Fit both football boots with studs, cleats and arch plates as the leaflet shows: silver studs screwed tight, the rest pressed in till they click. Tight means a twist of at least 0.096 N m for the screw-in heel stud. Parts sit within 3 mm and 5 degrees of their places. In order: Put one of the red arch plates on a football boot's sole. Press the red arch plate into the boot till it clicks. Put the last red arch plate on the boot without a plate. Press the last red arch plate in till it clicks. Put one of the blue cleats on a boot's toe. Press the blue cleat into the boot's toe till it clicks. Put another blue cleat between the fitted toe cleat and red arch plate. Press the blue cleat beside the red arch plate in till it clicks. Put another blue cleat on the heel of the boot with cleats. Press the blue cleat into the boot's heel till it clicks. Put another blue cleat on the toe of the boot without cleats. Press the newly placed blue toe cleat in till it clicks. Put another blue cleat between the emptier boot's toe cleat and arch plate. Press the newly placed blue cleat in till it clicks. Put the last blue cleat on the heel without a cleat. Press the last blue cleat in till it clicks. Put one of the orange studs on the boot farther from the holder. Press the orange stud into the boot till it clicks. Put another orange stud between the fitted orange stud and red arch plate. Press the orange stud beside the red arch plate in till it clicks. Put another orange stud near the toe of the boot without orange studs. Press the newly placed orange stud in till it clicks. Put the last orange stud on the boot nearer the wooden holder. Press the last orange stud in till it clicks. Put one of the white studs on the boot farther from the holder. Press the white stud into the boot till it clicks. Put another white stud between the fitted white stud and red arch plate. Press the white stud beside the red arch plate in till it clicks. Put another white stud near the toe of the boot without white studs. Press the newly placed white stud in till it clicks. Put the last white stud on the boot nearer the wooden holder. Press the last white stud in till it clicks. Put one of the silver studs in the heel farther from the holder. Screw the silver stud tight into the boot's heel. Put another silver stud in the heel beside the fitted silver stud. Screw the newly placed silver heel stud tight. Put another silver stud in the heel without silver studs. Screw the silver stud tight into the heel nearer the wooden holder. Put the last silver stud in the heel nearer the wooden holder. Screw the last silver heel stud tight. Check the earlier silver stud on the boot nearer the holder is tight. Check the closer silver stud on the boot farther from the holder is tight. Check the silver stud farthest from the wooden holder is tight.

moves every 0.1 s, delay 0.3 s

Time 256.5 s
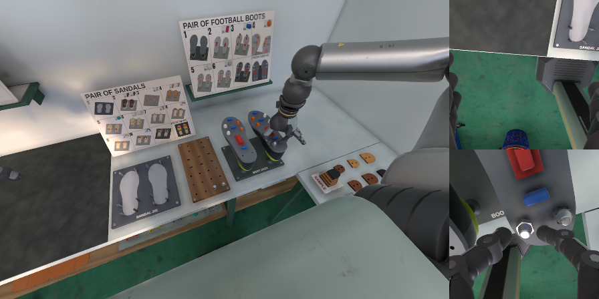C553 R552627354500600500600500509024t500479645i523603628m500520646r477603629e612533318 L366582288500600500594500535126t500576645i523426647m500426647r477426647e378494214 E479553

R500503499500476500500
R501502499500488500500
hold
hold
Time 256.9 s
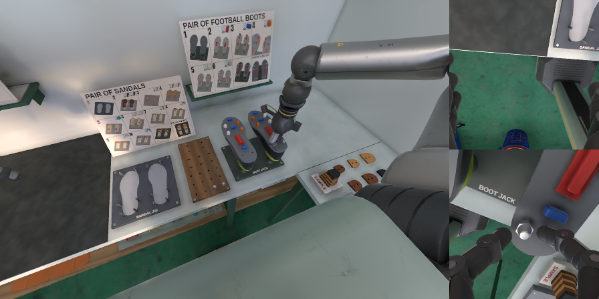C553 R552628354500600500561500579024t500479645i523603628m500520646r477603629e612531319 L366582288500600500594500535126t500576645i523426647m500426647r477426647e378494214 E479553

hold
Rt500507500m500488498r500501499
Rm500486495
Rm500486495
Rm500486494
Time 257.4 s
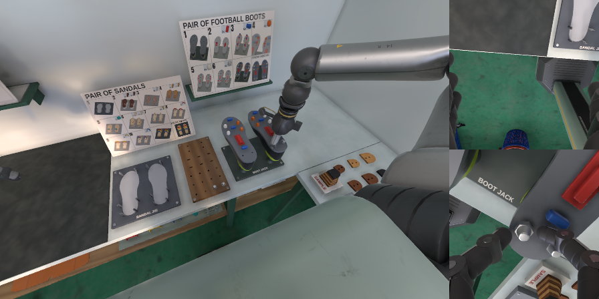C553 R552629354500600500552500585024t500479645i523603628m500520646r477603629e612531319 L366582288500600500594500535126t500576645i523426647m500426647r477426647e378494214 E479553

R500500498t500504499m500486493
Rt500505499
Rt500507498
Rt500509498
Rt500510497
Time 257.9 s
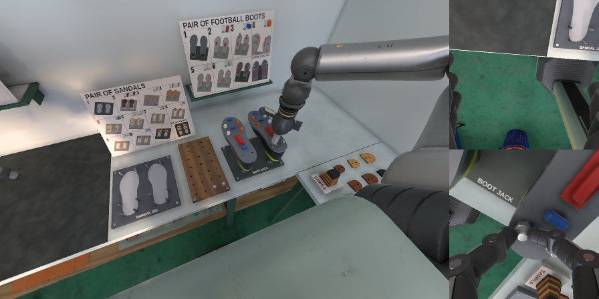C553 R553628354500600500552500585010t500483645i523603628m500511644r477604628e611531319 L366582288500600500594500535126t500576645i523426647m500426647r477426647e378494214 E479553

hold
hold
R500500499500522500500
R500500499500543500500e498500502
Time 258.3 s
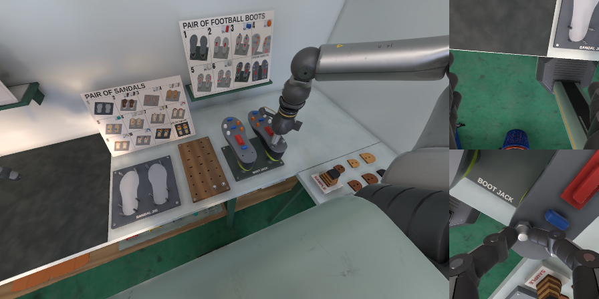C553 R552628354500600500552500585009t500485646i523603628m500511644r477604628e612531319 L366582288500600500594500535126t500576645i523426647m500426647r477426647e378494214 E479553

R500500499500550500500
R500500499500552500500
R500500499500551501500
R500500499500551501500e500501500
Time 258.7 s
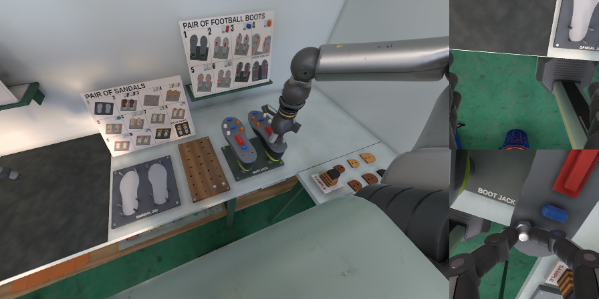C553 R552629354500600500576500565008t500486645i523603628m500512644r477604628e612532319 L366582288500600500594500535126t500576645i523426647m500426647r477426647e378494214 E479553

R500500499500551500500
R500500499499552500500
R500500499499552500500
R500500499500551500500e500501501
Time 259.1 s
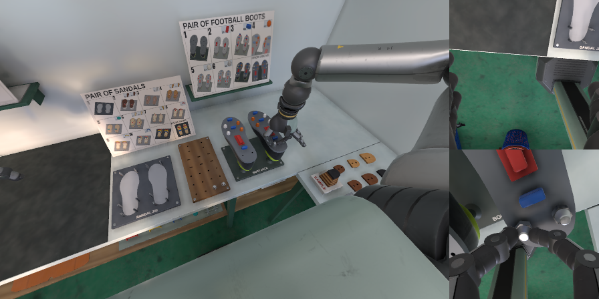C553 R552629354500600500600500491008t500486645i523603628m500512644r477604628e612533319 L366582288500600500594500535126t500576645i523426647m500426647r477426647e378495214 E479553

R500500499500551500500
R500500499500551500500
R500500499500551500500e498502502
R500500499500551501500
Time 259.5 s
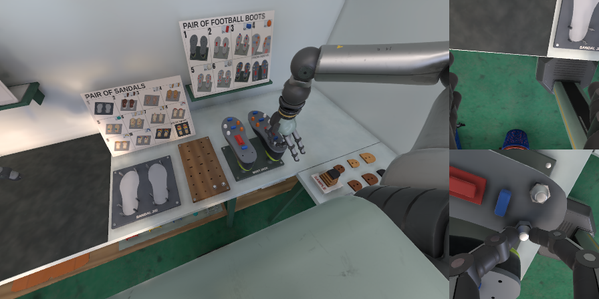C553 R552629354500600500564500423008t500486645i523603628m500512644r477604628e612535319 L366582288500600500594500535126t500576645i523426647m500426647r477426647e378494214 E479553

R500500499499551501500
R501500499499551500500e498500502
R501500499499552500500
R500500499500551500500
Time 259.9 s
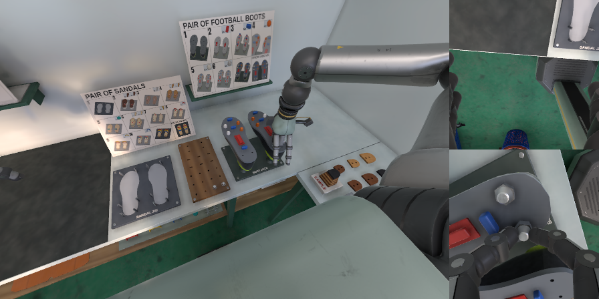C553 R552629354500600500501500400008t500486645i523603628m500512644r477604628e613536319 L366582288500600500594500535126t500576645i523426647m500426647r477426647e378494214 E479553

R501500499500550500500e500502501
R501500499500550501500
R501500499500551501500
R501500499499552501500e498499501
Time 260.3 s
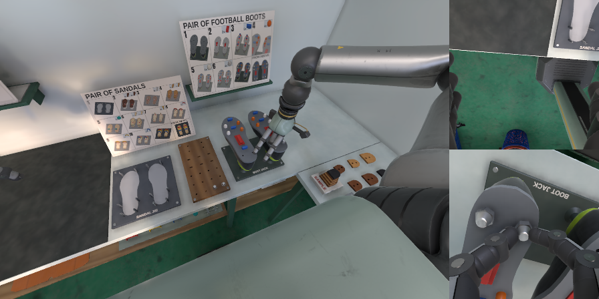C553 R552629354500600500423500436008t500486645i523603628m500511644r477604628e613537319 L366582288500600500594500535126t500576645i523426647m500426647r477426647e378494214 E479553

R501500499499551500500
R500500498500551500500
R500500498500551501500
R501500498500550501500
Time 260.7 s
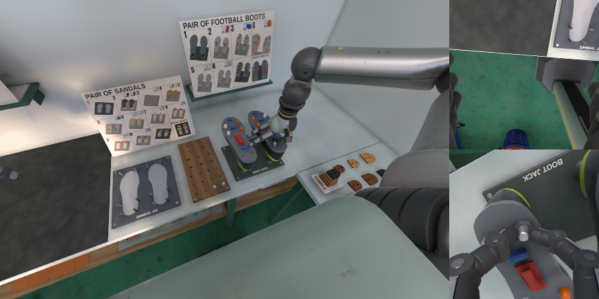C553 R552629354500600500400500509008t500486645i523603628m500512644r477604628e613537319 L366582288500600500594500535126t500576645i523426647m500426647r477426647e378495214 E479553

R500500498500551500500e498500502
R500500498499551500500
R500500499499551501500
R500500498500548501500
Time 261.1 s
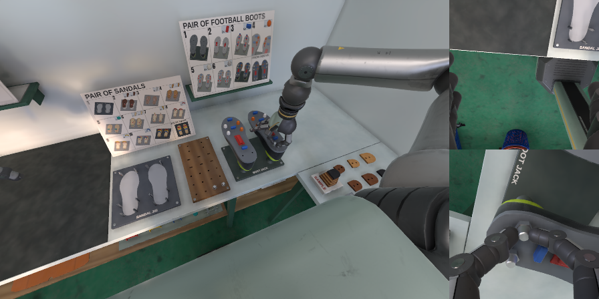C553 R552629354500600500435500576008t500486645i523603628m500512644r477604628e613539319 L366582288500600500594500535126t500576645i523426647m500426647r477426647e378494214 E479553

R500500498500529500500e499499501
R500500499500509500500
hold
hold
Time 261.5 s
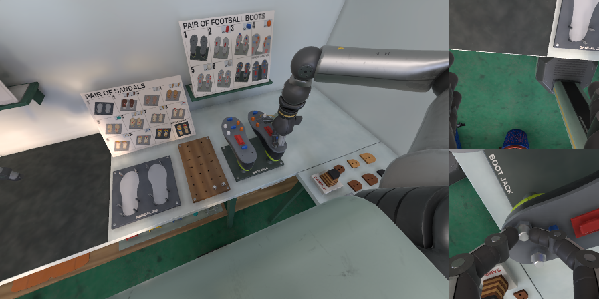C553 R552629354500600500507500600008t500486645i523603628m500512644r477604628e614540319 L366582288500600500594500535126t500576645i523426647m500426647r477426647e378494214 E479553

Rt500499500m500489495
Rt500499500m500496499
R500498498m500501500
R500496498500496500500
R500496499501477500500t500499500m500501500
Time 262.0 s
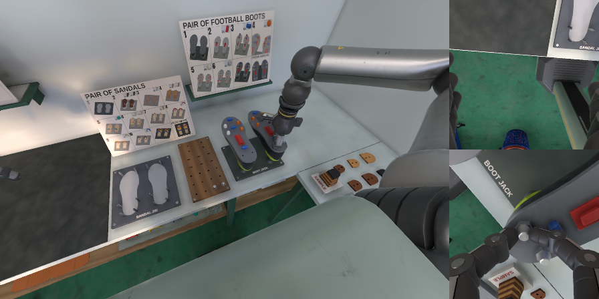C553 R552628354500600500515500599009t500485645i523603628m500512644r477604628e613539319 L366582288500600500594500535126t500576645i523426647m500426647r477426647e378494214 E479553

R500497499501457500500m500501500
R500499499500448500500t500496500m500504501e499496501
R500500499500447500500t500494500m500506502r500499501
R500499499501447500500m500506502
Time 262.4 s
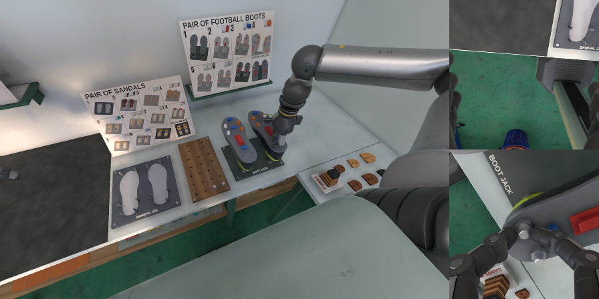C553 R552627354500600500491500600011t500484645i523603628m500513644r477604628e614539319 L366582288500600500594500535126t500576645i523426647m500426647r477426647e378494214 E479553

R501499499501447500500e497497501
R501499499501447499500
R500499499501447499500
R500500499500447500500
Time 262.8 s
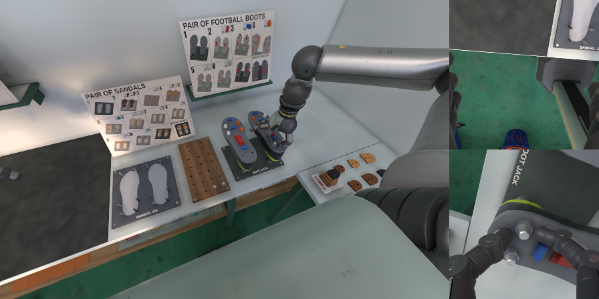C553 R552628354500600500428500569020t500480645i523603628m500518646r477603628e614539318 L366582288500600500594500535126t500576645i523426647m500426647r477426647e378495214 E479553

R500499500500447500500e498496501
R501499499500447500500
R501499499501446500500
R500500499501447500500e496496502
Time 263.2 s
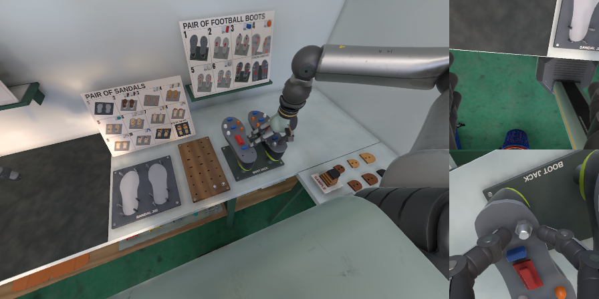C553 R552628354500600500401500485024t500478645i523603628m500520646r477603629e613538319 L366582288500600500594500535126t500576645i523426647m500426647r477426647e378494214 E479553

R500500499501446499500
R500499499501447499500
R500499499500446500500
R500499500500446500500e498495501
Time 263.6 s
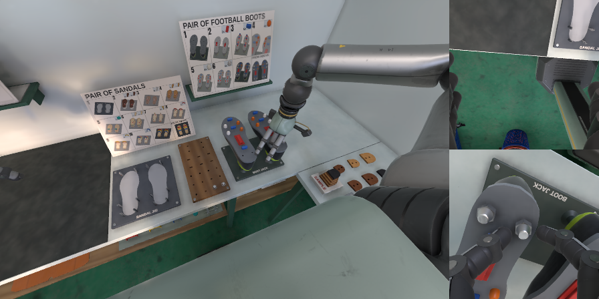C553 R552628354499600500436499423024t500478645i523603628m500520646r477603629e613536318 L366582288500600500594500535126t500576645i523426647m500426647r477426647e378494214 E479553

R500500500501447500500t500499500
R500499499501446500500
R501499499500446500500
R501499499500446500500e496496502
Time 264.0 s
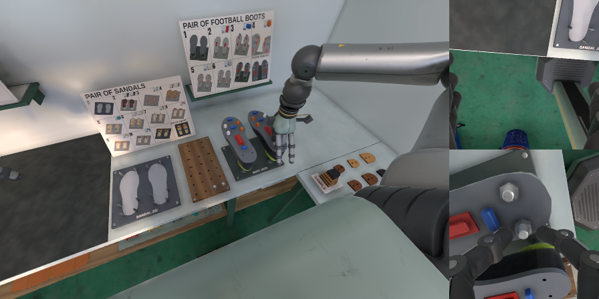C553 R552628354500600500522500402022t500480645i523603628m500520646r477603629e613535319 L366582288500600500594500535126t500576645i523426647m500426647r477426647e378494214 E479553

R500500499501446500500
R500499498501447500500
R500499498501447500500e497495501
R500499499501447500500
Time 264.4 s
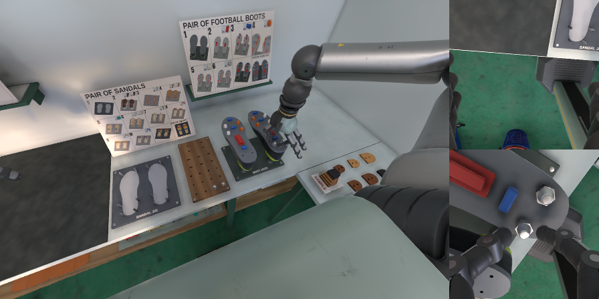C553 R552628354500600499586500450024t500478645i523603628m500520646r477603629e612534319 L366582288500600500594500535126t500576645i523426647m500426647r477426647e378494214 E479553

R500499499501447500500
R501500499500447499500
R501500499500449499500e496495502
R501502499500461500500
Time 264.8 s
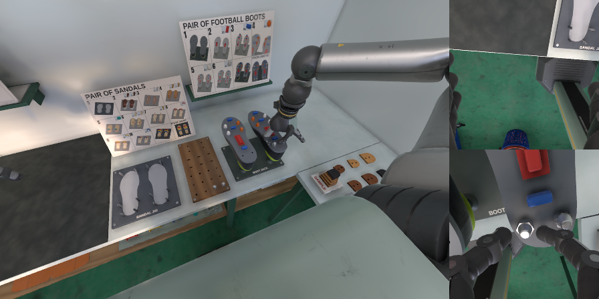C553 R552628354500600500596500529024t500478645i523603628m500520646r477603629e612533318 L366582288500600500594500535126t500576645i523426647m500426647r477426647e378495214 E479553

R500503499501475500500
R500502499501488500500
hold
hold
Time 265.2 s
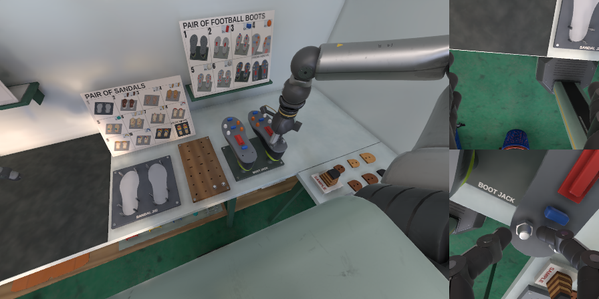C553 R552628354500600500561500579024t500478645i523603628m500520646r477603629e612531319 L366582288500600500594500535126t500576645i523426647m500426647r477426647e378494214 E479553

Rt500507500m500493501r500501499
Rm500486496
Rm500486495
Rm500485494
Rt500503499m500486493
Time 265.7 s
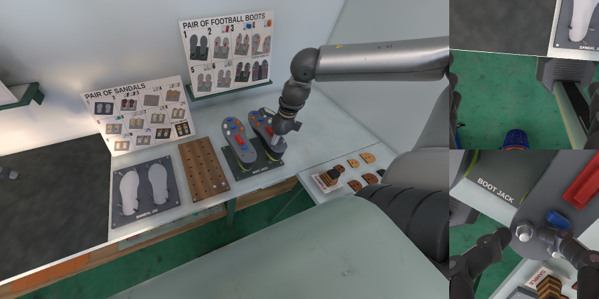C553 R552629354500600500552500585022t500479645i523603628m500519646r477603629e612532319 L366582288500600500594500535126t500576645i523426647m500426647r477426647e378494214 E479553

Rt500504498m500486493
Rt500506498m500486493
Rt500508497
Rt500509497
Rt500510497
hold
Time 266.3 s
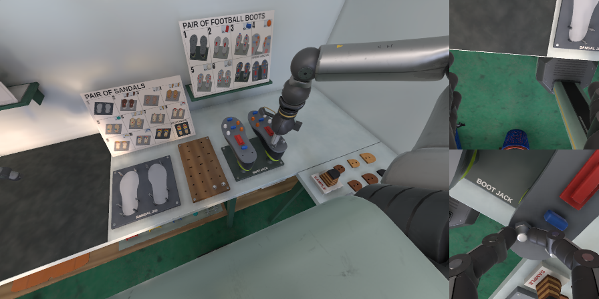C553 R552629354500600501553499585008t500485645i523603628m500510644r477604628e612532319 L366582288500600500594500535126t500576645i523426647m500426647r477426647e378494214 E479553

hold
R500500498499522500500
R500500498499543501500e499500501
R500500498500550501500
R500500498500552500500
R500500498499552500500
R499500498499551500500
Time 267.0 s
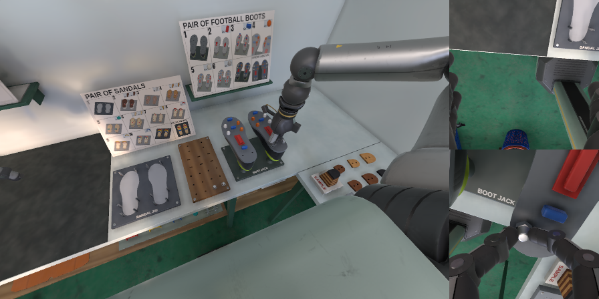C553 R552629354500600500570500571008t500486645i523603628m500511644r477604628e612532319 L366582288500600500594500535126t500576645i523426647m500426647r477426647e378494214 E479553

R499500498500553500500e498501502
R500500498500553501500
R500500499500552501500
R500500499500552500500e498501502
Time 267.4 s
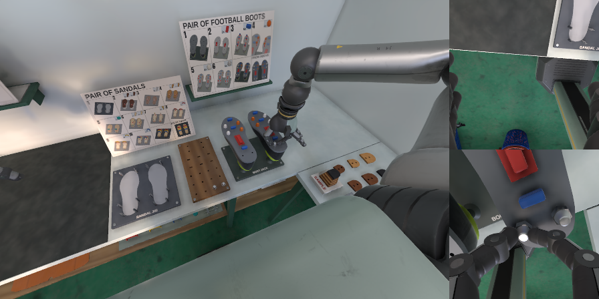C553 R552629354501600500600499492008t500486645i523603628m500511644r477604628e612534319 L366582288500600500594500535126t500576645i523426647m500426647r477426647e378495214 E479553

R499500499500552500500t500500499
R499500499499551501500
R500500499499552501500e499502501
R500500500500551500500
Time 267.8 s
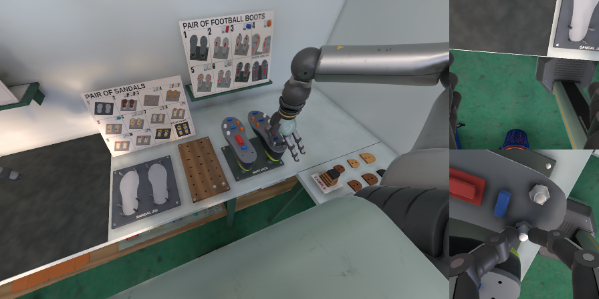C553 R552629354500600500564500423008t500485645i523603628m500511644r477604628e612535319 L366582288500600500594500535126t500576645i523426647m500426647r477426647e378495214 E479553

R500500501500551500500t500505498
R500500501500551500500t500507498
R500500501500552500500e500500501
R501500501500551501500
